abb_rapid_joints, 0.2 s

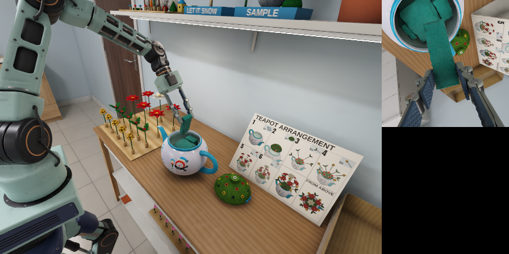R joints -55 36 -48 98 -14 58 -62, 532 11 303, 12 -59 -80, 98 -6 19, 41. Torso joints 386. Base. Camera 136 -513 666, 54 65 -53, 78 -62 4
MoveAbsJ [-55.3,35.9,-47.6,98.2,-13.6,57.9,-62.1], vmax, fine, tool0;
g_MoveTo 40.7;
Set_torso [385.7];
Set_base [0.0,0.0,0.0];

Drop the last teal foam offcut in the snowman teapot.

MoveAbsJ [-53.8,37.1,-43.4,95.1,-15.1,60.5,-71.9], vmax, fine, tool0;
g_MoveTo 39.7;
Set_base [0.0,-0.3,0.0];
